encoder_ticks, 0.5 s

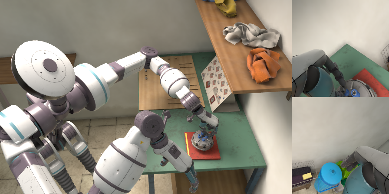R joints 108 14 -58 105 52 -114 70, 687 100 458, 0 0 -100, 100 0 0, 119, tips 21 -14 152, 30 130 154, 6 130 155. L joints -9 75 25 120 43 -69 62, 560 582 126, 0 -1 -100, -84 -54 0, 0, tips 14 -44 152, 31 -74 154, 9 -55 94. Torso joints 474. Base. Camera 959 -336 1351, -50 52 -69, 75 66 -4
3281,2212,1386,3240,2636,755,2847,119,21,-14,152,30,130,154,6,130,155,1942,2900,2331,3413,2533,1268,2755,0,14,-44,152,31,-74,154,9,-55,94,474,0,0,2048

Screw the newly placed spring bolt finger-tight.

3281,2212,1386,3240,2636,755,2847,119,21,-14,152,30,130,154,6,130,155,1942,2900,2331,3413,2534,1268,2755,0,22,-54,149,26,-61,151,9,-55,94,474,0,0,2048
